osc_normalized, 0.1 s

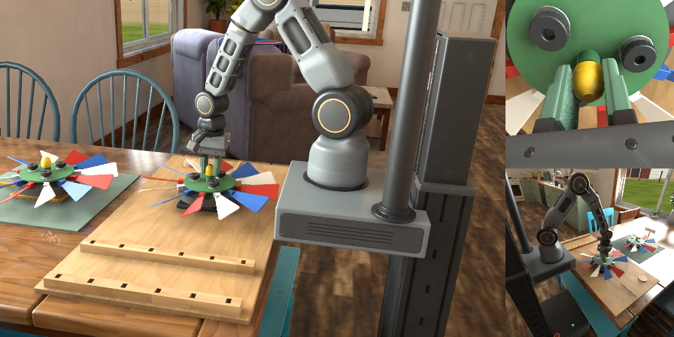R 404 -129 870, 1 0 -100, 100 -4 1, 25. Base. Camera 78 1111 1353, 15 -92 -35, -98 -18 4

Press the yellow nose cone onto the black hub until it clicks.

[0.002, 0.000, -0.017, 0.000, 0.000, 0.000, 1.00, 0.000, 0.000, 0.000]
